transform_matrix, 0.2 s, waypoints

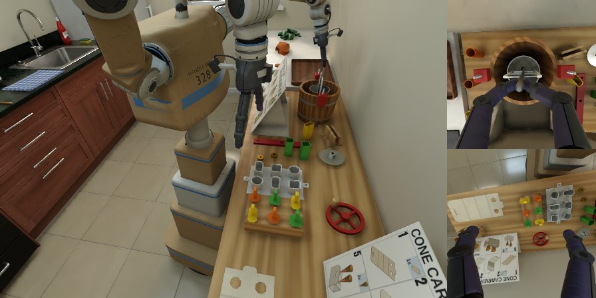R 342 -299 453, 0 0 -100, 0 100 0, 126, tips 0 -74 146, 0 74 147. L 452 506 294, 25 5 -97, 19 -98 0, 2, tips 0 9 145, 0 -10 146. Base. Camera 480 -727 760, -34 68 -65, 92 39 -6
right matrix: -1.000 0.000 -0.001 0.342 0.000 1.000 -0.002 -0.299 0.001 -0.002 -1.000 0.453; gripper: 0.126; thumb: 0.000 -0.074 0.146; index: 0.000 0.074 0.147
left matrix: 0.948 0.189 0.255 0.452 0.183 -0.982 0.048 0.506 0.259 0.001 -0.966 0.294; gripper: 0.002; thumb: 0.000 0.009 0.145; index: 0.000 -0.010 0.146
base: 0.000 0.000 0.000

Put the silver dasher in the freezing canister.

right matrix: -1.000 0.000 -0.001 0.342 0.000 1.000 -0.001 -0.298 0.001 -0.001 -1.000 0.454
left matrix: 0.948 0.189 0.257 0.453 0.183 -0.982 0.047 0.502 0.262 0.002 -0.965 0.234; gripper: 0.000; thumb: 0.000 -0.016 0.130; index: 0.000 0.027 0.121
base: 0.000 0.000 0.001
